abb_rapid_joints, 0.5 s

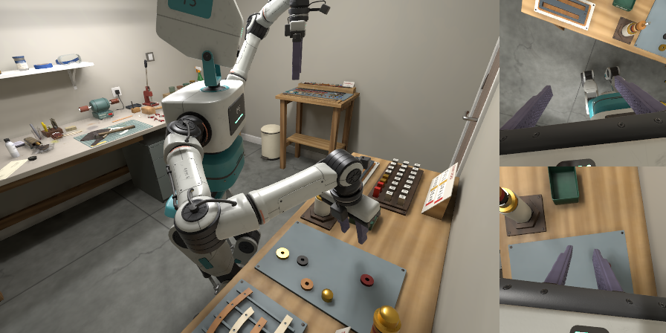R joints 69 61 -62 99 -93 80 -14, 526 -282 100, 25 28 -93, 74 -67 -1, 41. L joints 160 29 -117 87 148 -107 52, 336 160 439, 0 0 -100, 0 -100 0, 128. Torso joints 336. Base. Camera 389 -832 604, -22 85 -49, 97 22 -5
T_ROB_R: MoveAbsJ [69.3,61.2,-61.6,98.6,-92.7,79.9,-13.7], vmax, fine, tool0;
T_ROB_R: g_MoveTo 41.5;
T_ROB_L: MoveAbsJ [160.0,29.0,-116.9,86.7,147.7,-107.2,52.0], vmax, fine, tool0;
T_ROB_L: g_MoveTo 128.0;
Set_torso [336.2];
Set_base [0.0,0.0,0.0];

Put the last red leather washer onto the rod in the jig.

T_ROB_R: MoveAbsJ [65.5,60.2,-62.3,84.5,-93.8,74.8,-23.6], vmax, fine, tool0;
Set_base [-0.1,0.0,0.0];
